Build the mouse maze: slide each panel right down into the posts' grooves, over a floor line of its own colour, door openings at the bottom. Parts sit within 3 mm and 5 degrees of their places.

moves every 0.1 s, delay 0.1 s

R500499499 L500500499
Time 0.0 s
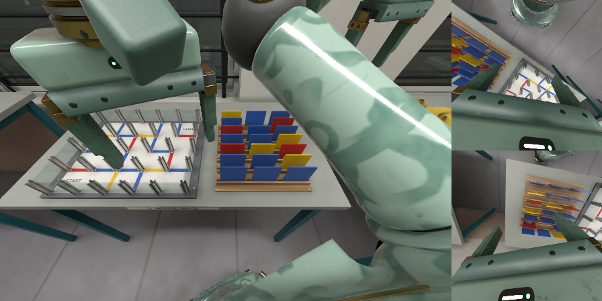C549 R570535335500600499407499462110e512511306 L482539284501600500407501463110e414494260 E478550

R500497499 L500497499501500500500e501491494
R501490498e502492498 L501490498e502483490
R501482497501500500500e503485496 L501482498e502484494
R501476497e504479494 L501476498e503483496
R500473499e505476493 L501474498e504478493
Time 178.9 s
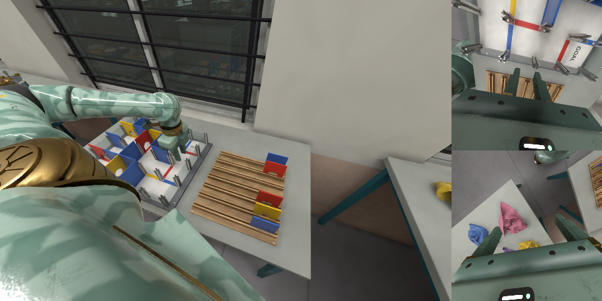C548 R634537227499600500424499565110e578514257 L461615346500600501535499594028e396542320 E541548

L547499471
L546499472e541496532
L546499472e546494531
L546499473e552493529
L547500472499500499500e557495525
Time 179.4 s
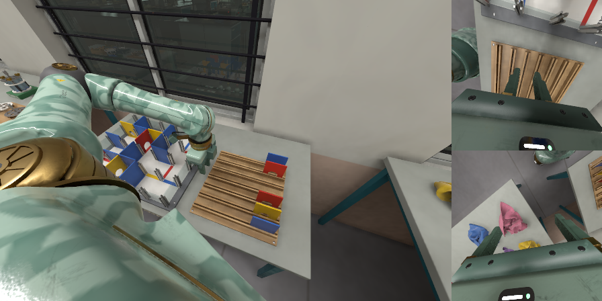C548 R634537227499600500424499565110e578514257 L486615331500600501535499594028e417540337 E541548

L547500472e560496520
L546499472
L546499472
L546500473
L547501473
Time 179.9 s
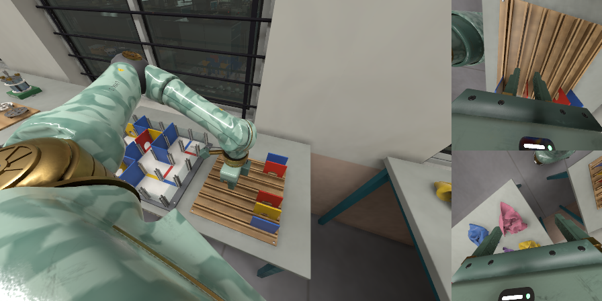C548 R634537227499600500424499565110e578514257 L511615316500600500535500594028e449538347 E541548

L546502473
L540503476
L533505480
L523504487
L515503492
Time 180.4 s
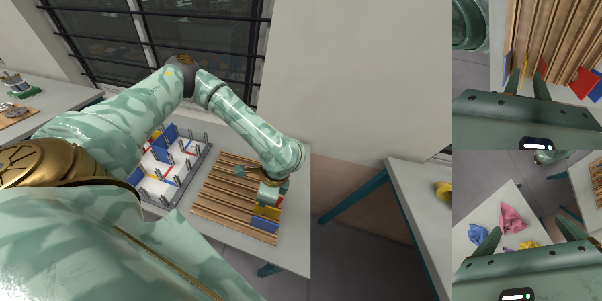C548 R634537227499600500424499565110e577514257 L533617302500600500535500594028e478539343 E541548

L507501496
hold
hold
hold
L499509500
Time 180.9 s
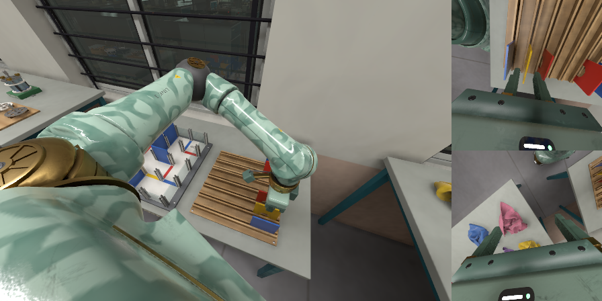C548 R634537227499600500424499565110e578514257 L537617300500600500535500594028e482540342 E541548

L499519500500500501492
L499526500
L500528500500500500493
L499524500
L499516499
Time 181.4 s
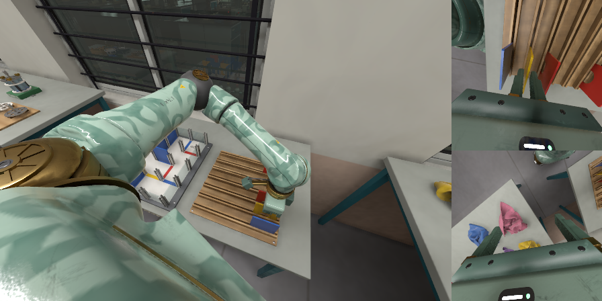C548 R634537227499600500424499565110e577514257 L537628300499600499535501594014e483547341 E541548

L499507499
hold
hold
L500500500500500500486
hold
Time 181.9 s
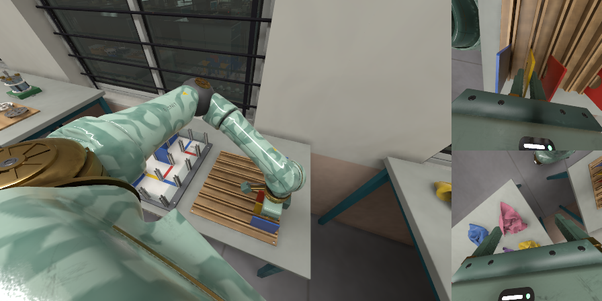C548 R634537227499600500424499565110e578514257 L537632300500600499535501594014e483550341 E541548

hold
hold
L500498500
L500493500
L500486500
L500475500
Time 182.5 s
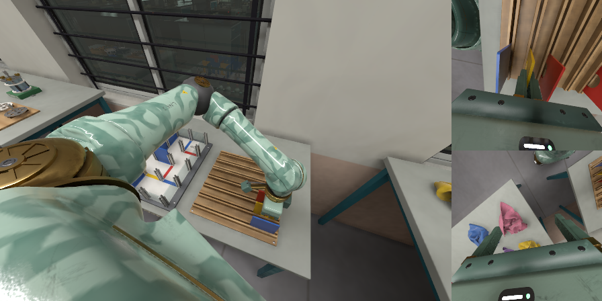C548 R634537227499600500424499565110e577514257 L537630300500600499535501594003e483549341 E541548

L500465499
L500458500
L499456500500500500500
L495459503
L490464507
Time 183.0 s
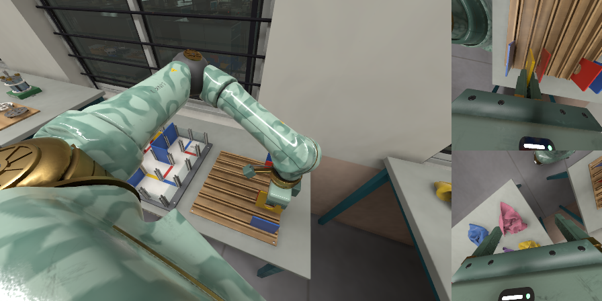C548 R634537227499600500424499565110e577514257 L536608301500600500535500594003e480533343 E541548

L481471512
L472480517
L463489523
L456497526
L453500526
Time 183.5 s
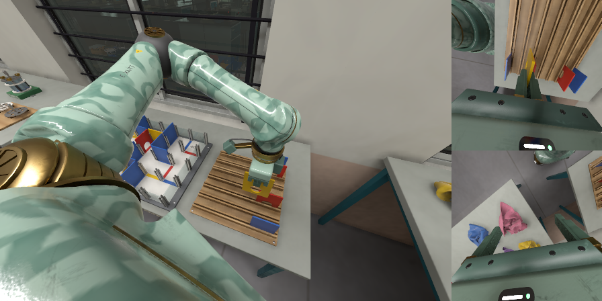C548 R634537227499600500424499565110e577514257 L523599310501600499535500594003e465527345 E541548

L453500525
L452500524
L451500523
L450500523
L450500522
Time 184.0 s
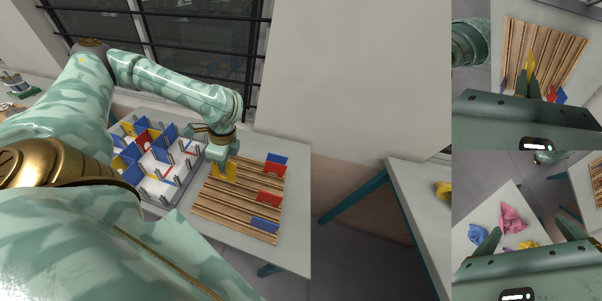C548 R634537227499600500424499565110e578514257 L497599323501600499535500594003e431531343 E541548

L450501520
L449501519
L449500518
L448500517
L448500516
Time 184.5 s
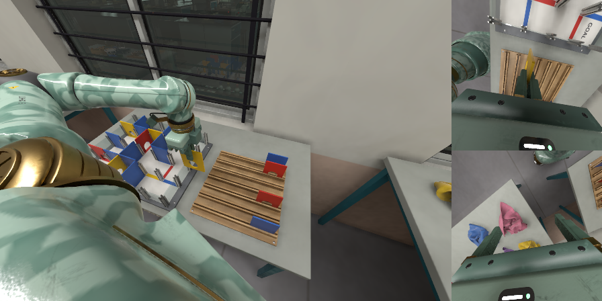C548 R634537227499600500424499565110e578514257 L471599333501600499535500594003e401540325 E541548

L447501515e468517454
L447500514e472517454
L447500513e478517456
L446500512e484514460
L447501510e488511464
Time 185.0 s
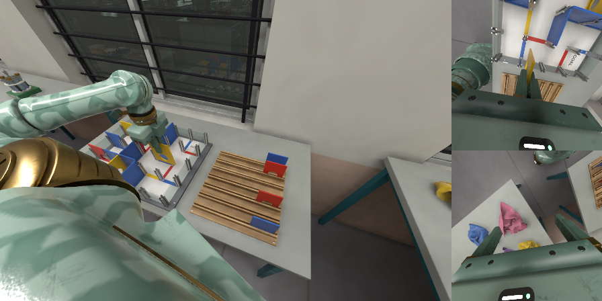C548 R634537227499600500424499565110e578514257 L443599341502600500535500594003e384548301 E541548

L453501508e492509471
L461501507e495509478
L472500505
L482500503500500500500
L490500501
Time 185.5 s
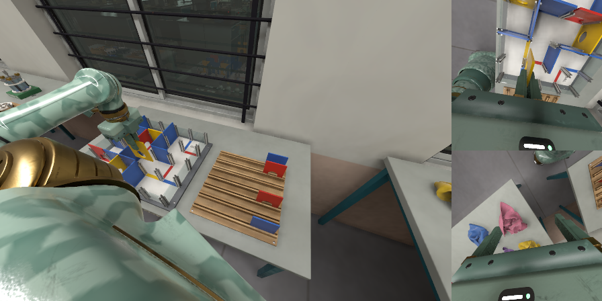C548 R634537227499600500424499565110e578514257 L423599344501600500535500594003e380554286 E541548

hold
hold
hold
L499504500501500501500
L498510500
L499516500
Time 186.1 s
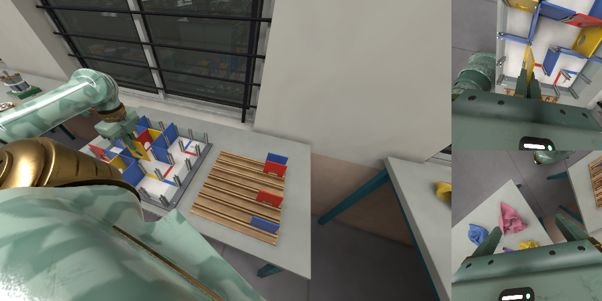C548 R634537227499600500424499565110e578514257 L421600345501600500535499594003e380554285 E541548

L499521500e502511497
L499522499e503513497
L499521499e503514496
L500521499
L500522499
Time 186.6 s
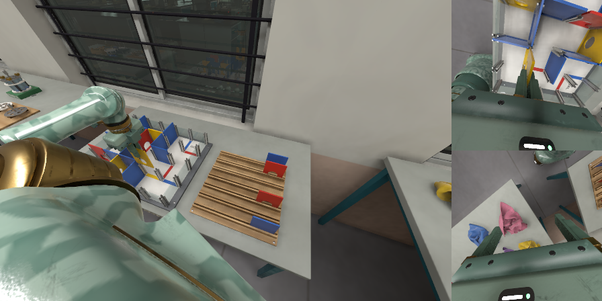C548 R634537227499600500424499565110e578514257 L420611345500600500535499594003e381560283 E541548

L500525500e504513498
L499529500e505516497
L499530500e505515497
L499527499e505514497
L499520499e504511497
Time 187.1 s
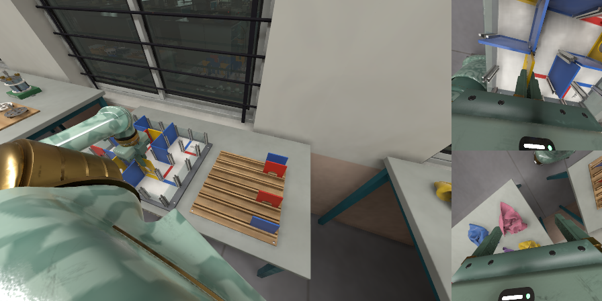C548 R634537227499600500424499565110e578514257 L420625345501600500535499594003e383567282 E541548

L499513499e503507499
L499507499
hold
hold
hold
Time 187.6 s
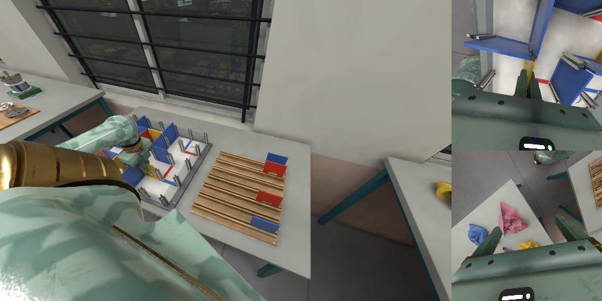C548 R634537227499600500424499565110e577514257 L420631345501600501535499594003e384570282 E541548

L499502499499500500525
hold
hold
L500499500
L500493500
L500484500
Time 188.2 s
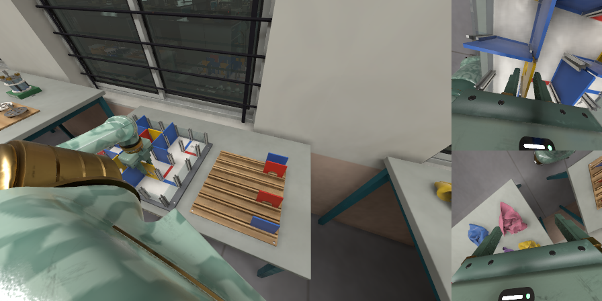C548 R634537227499600500424499565110e578514257 L420632345501600500535500594028e384570282 E541548

L500475500e496490501
L500469500e495487501
L503469500e495485504
L509475500
L517484501
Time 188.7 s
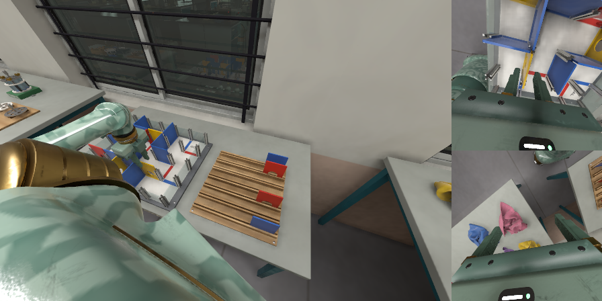C548 R634537227499600500424499565110e578514257 L421619345501600501535499594028e382564283 E541548

L527492502
L538498503e505491529
L546500504
L551499505e514476548
L553499504e520464554
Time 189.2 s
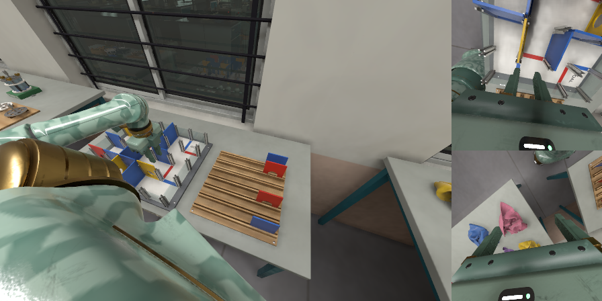C548 R634537227499600500424499565110e578514257 L437615346500600500535500594028e384557297 E541548

L553500504e526463554
L554500504e535472552
L555500504
L554500504
L553500504
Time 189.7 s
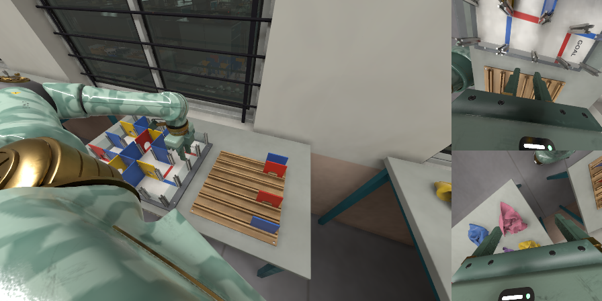C548 R634537227499600500424499565110e578514257 L466615348500600500535500594028e400541325 E541548

L553499505
L554499505
L554499505
L554499505
L555499505
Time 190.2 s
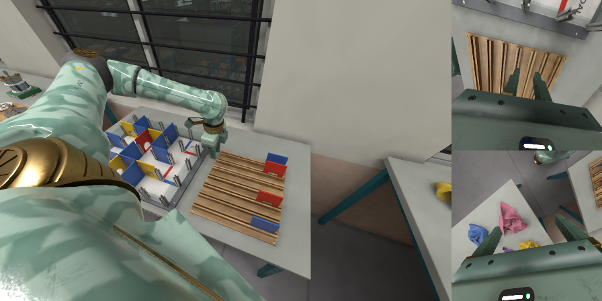C548 R634537227499600500424499565110e578514257 L495615350500600500535501594028e428535342 E541548

L554499505
L554499505
L554499505501500500500
L555499506
L554500506
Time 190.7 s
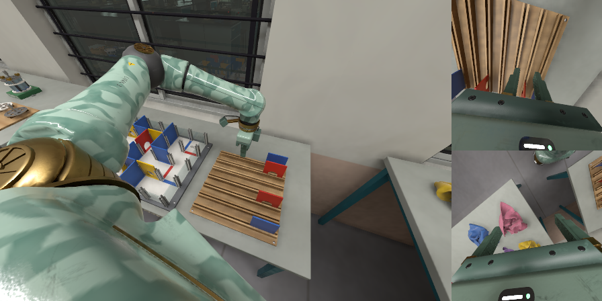C548 R634537227499600500424499565110e578514257 L524615352499600499535501594028e457534347 E541548

L554501506
L550503505
L543505504
L533505503
L522504503
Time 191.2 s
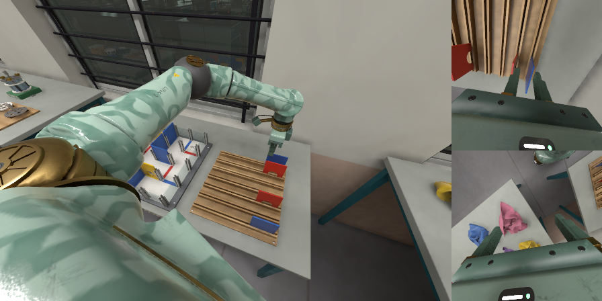C548 R634537227499600500424499565110e577514257 L551617355499600499535501594028e483540342 E541548

L512502503
hold
hold
L500499500
L500499500
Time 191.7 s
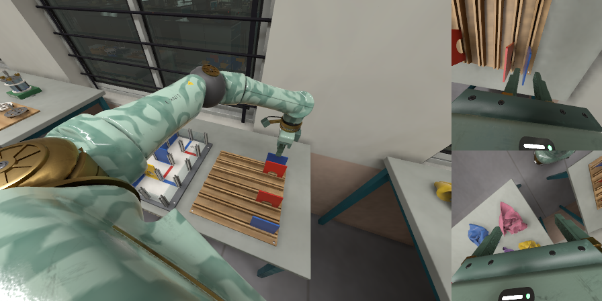C548 R634537227499600500424499565110e577514257 L557618355500600500535500594028e490542338 E541548

L500504500
L500513499
L501522498500500500492
L501527499e506515495
L500525499500500499493e505512496
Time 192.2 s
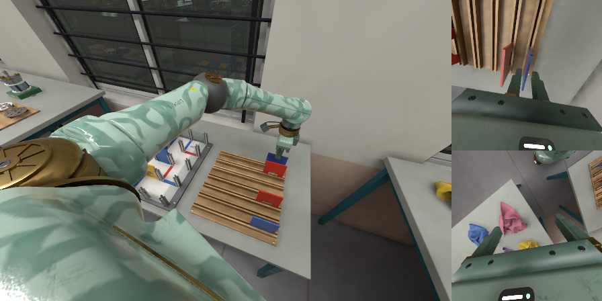C548 R634537227499600500424499565110e578514257 L558625355500600499535501594020e491546338 E541548

L499518500
L499510500
L500504500
hold
hold
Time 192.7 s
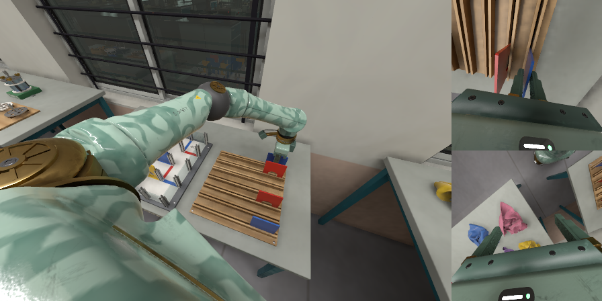C548 R634537227499600500424499565110e578514257 L558632355501600500535500594014e493550336 E541548

L500499499500500500486
hold
hold
hold
L499496500
L499490500
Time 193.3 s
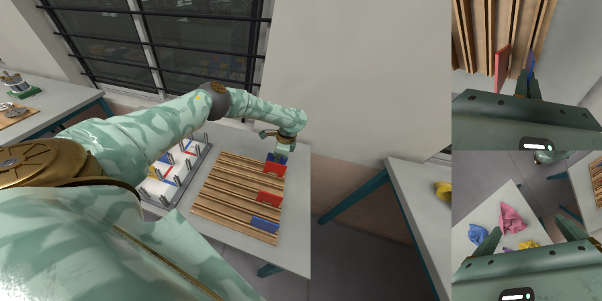C548 R634537227499600500424499565110e577514257 L558632355501600500535500594003e493550336 E541548

L500480500
L500470500
L499461500
L499456499
L497456501500498501500
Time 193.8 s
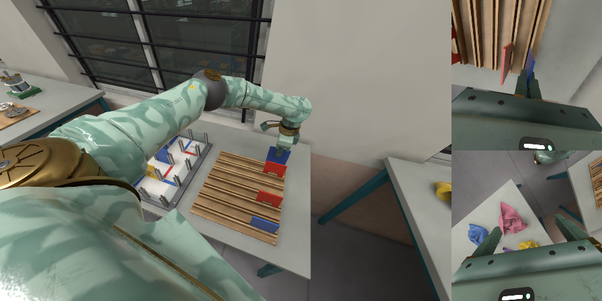C548 R634537227499600500424499565110e577514257 L558620355501600500535500594003e490543338 E541548

L492461503500495501500e490475504
L484468505500490500500e483475506
L474475508500485500500
L464483512499482500500
L455493515499481500500
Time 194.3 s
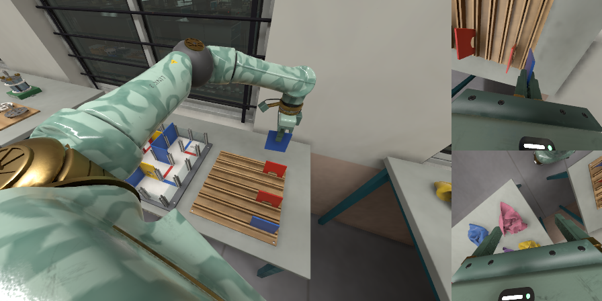C548 R634537227499600500424499565110e577514257 L551601358501600501521499598003e481530342 E541548

L450499518500480500500
L449500518500480500500
L449500517500481500500e457493503
L449500517500481501500e457495500
L449500517500481501500e460499499
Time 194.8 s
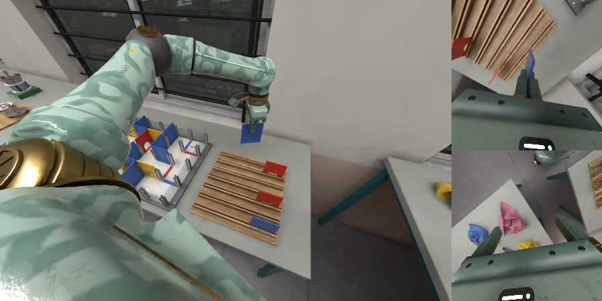C548 R634537227499600500424499565110e578514257 L526599367501600500485500599003e458526346 E541548

L449500517500481500500e459502497
L450499517500481500500e459501494
L450499517500481500500e462503493
L450499517500481501500e464510491
L450500517500481501500
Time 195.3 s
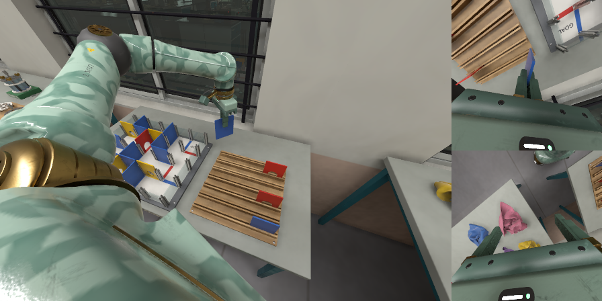C548 R634537227499600500424499565110e578514257 L498599376501600501451500587003e435526343 E541548

L449500518500481501500
L449499518500481500500
L450499517500481500500
L450499517500481501500
L454499516501481501500
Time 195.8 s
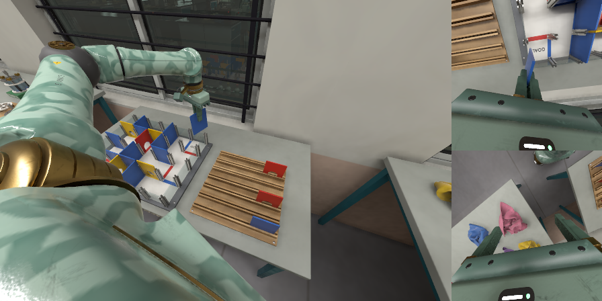C548 R634537227499600500424499565110e578514257 L469599387501600500421501562003e416533336 E541548

L461499514501481500500
L470499510500483500500
L480499507500488501500
L488499504501492501500
hold
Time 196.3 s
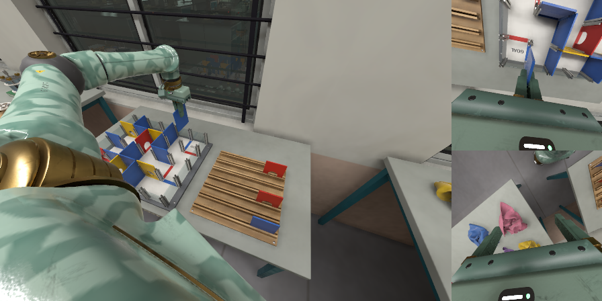C548 R634537227499600500424499565110e578514257 L452599393501600500407501538003e411534333 E541548

hold
hold
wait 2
L501500499
hold
hold
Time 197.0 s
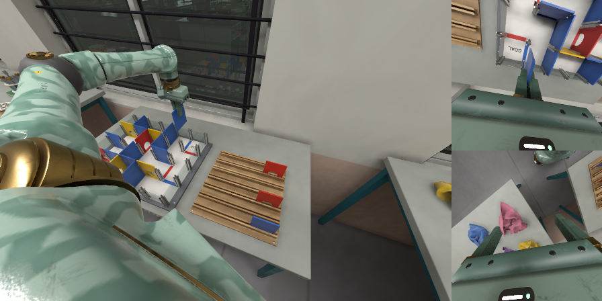C548 R634537227499600500424499565110e578514257 L451599393500600501406500535003e411535333 E541548

L500499500
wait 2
L501503499499500499500
L502509499
L501516499
L500521499
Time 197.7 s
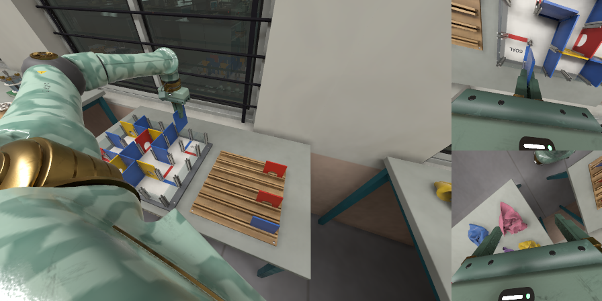C548 R634537227499600500424499565110e578514257 L452602393501600500406501535003e411535334 E541548

L500522499
L499521499
L499521499
L500522499
L500525499
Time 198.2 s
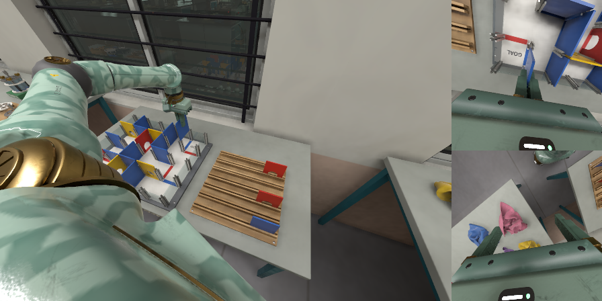C548 R634537227499600500424499565110e578514257 L452614393501600500406501535003e413537335 E541548

L500529499
L500529499
L500527499
L500520499
L500513499
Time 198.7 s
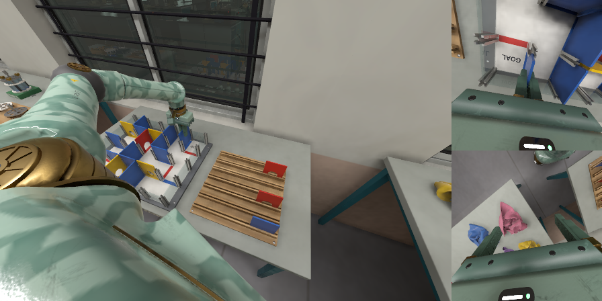C548 R634537227499600500424499565110e578514257 L452629393501600500406501535003e417541337 E541548

L500505499
L500501499
hold
hold
L500501499500500500525
hold
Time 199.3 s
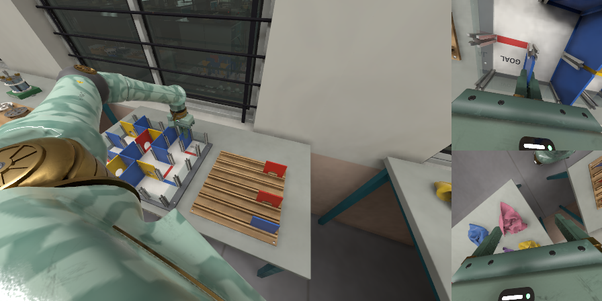C548 R634537227499600500424499565110e578514257 L452631393501600500406501534008e419542338 E541548

hold
hold
L500493500
L500484500
L500476500
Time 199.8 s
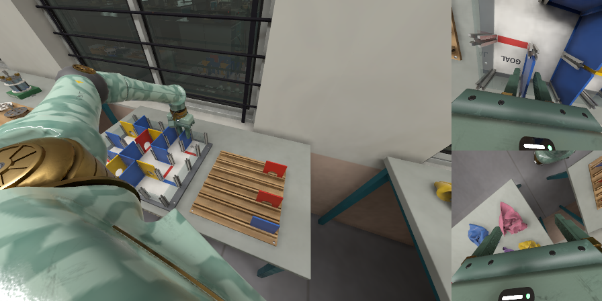C548 R634537227499600500424499565110e578514257 L452629393501600500406501535028e418541337 E541548

L499470500
L502470497500502500500
L506475494500505500500
L512484488499509500500
L520492482499514500500
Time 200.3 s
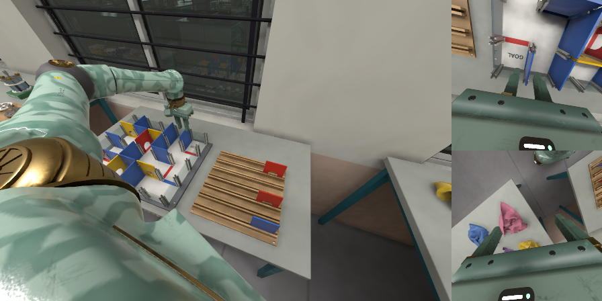C548 R634537227499600500424499565110e578514257 L455615390501600500409501541028e413538335 E541548

L527498476500517500500
L534500469500518500500
L537500465500518500500
L538499465499517500500
L539499464499517500500
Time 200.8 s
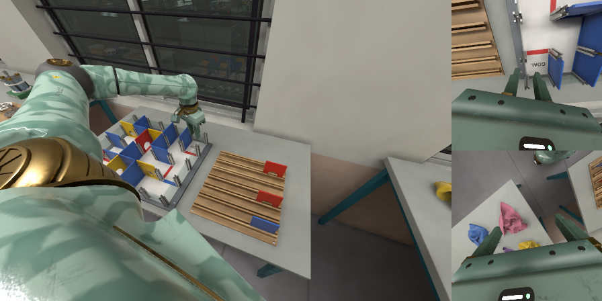C548 R634537227499600500424499565110e578514257 L470615376501600500425500566028e413538335 E541548

L538500464500518499500
L539500464500518499500
L539499465499517500500e524495512
L539499465499517500500e527495512
L538499465500518499500e529496511
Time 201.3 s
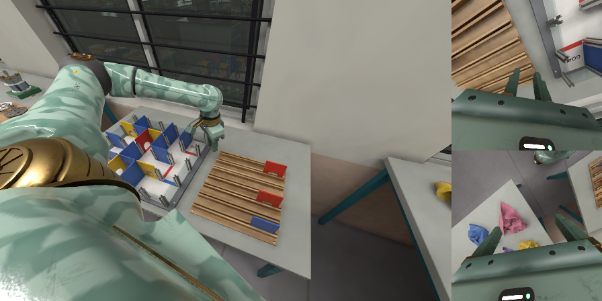C548 R634537226499600500424499565110e578514257 L491615357500600500450500587028e423537340 E541548

L538500464500518499500e533496511
L538500465499517500500
L538499465499517500500
L538499465500518500500
L538499464500518499500
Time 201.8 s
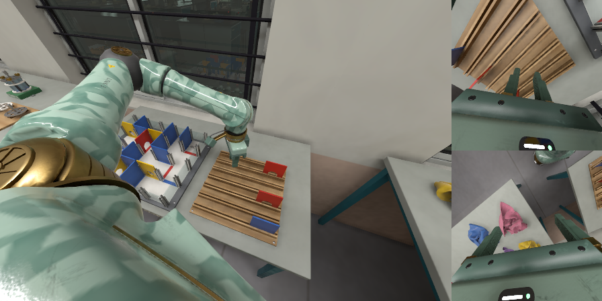C548 R634537227499600500424499565110e577514257 L512615338500600500481500598028e441536346 E541548

L538500465500517499500
L538500465500517499500
L539501465500518500500
L535503468500518500500
L530504473500517499500
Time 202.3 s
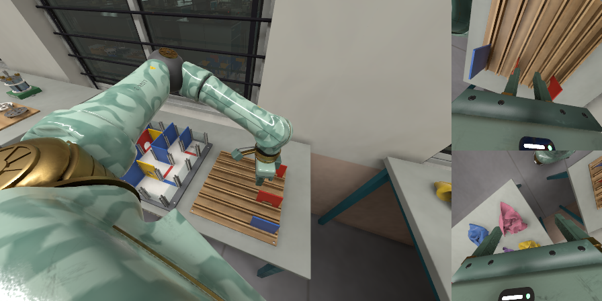C548 R634537227499600500424499565110e577514257 L533615319500600500514500599028e467536346 E541548

L522504479499515499500
L515504485499512500500
L508502492500507500500
L503500497
hold
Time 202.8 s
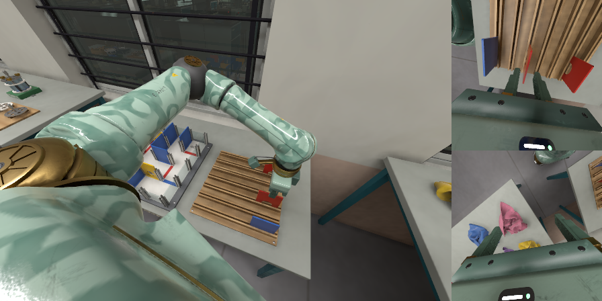C548 R634537227499600500424499565110e577514257 L542617311500600500535500594028e480539343 E541548

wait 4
L499500500
hold
hold
hold
L499509499
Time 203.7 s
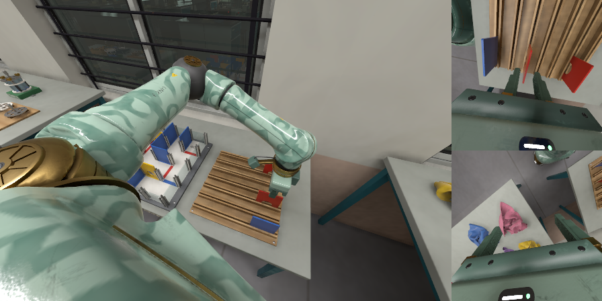C548 R634537227499600500424499565110e578514257 L541617311500600500535500594028e480539343 E541548

L498520500500500500492
L498527500
L499528500500500500486
L500523499
L499516499
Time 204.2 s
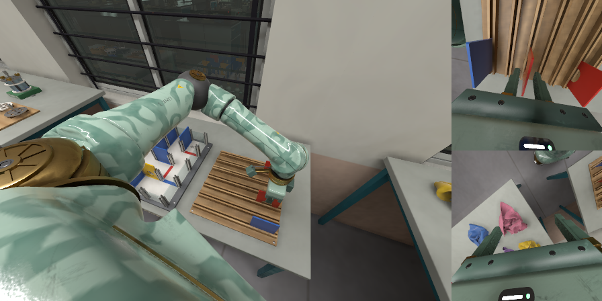C548 R634537227499600500424499565110e578514257 L541629311500600499534501594028e481546342 E541548

L499508499
hold
L500499500
L500499500500500500486
L500499500
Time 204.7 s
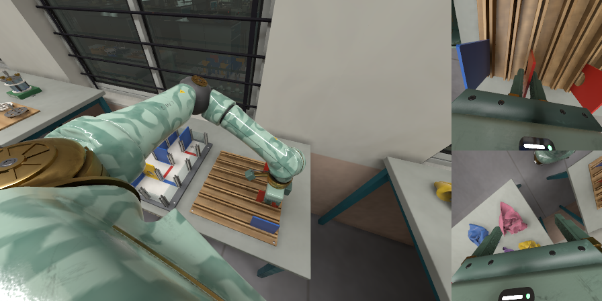C548 R634537227499600500424499565110e578514257 L541632311500600500534500594003e481549341 E541548

L500498499
L500493500
L500486500
L500475500
L500465500
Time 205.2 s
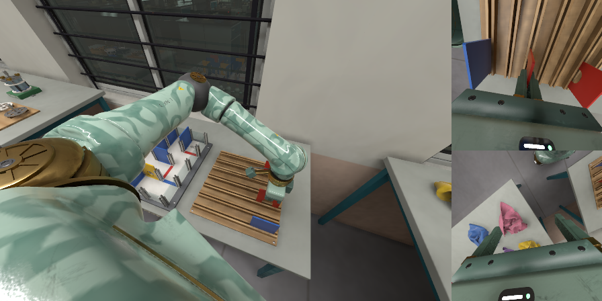C548 R634537227499600500424499565110e578514257 L541628311500600499535501594003e481547342 E541548

L499458500
L499456500500499500500
L495459502500496500500
L489464504500493500500
L479471507500487500500
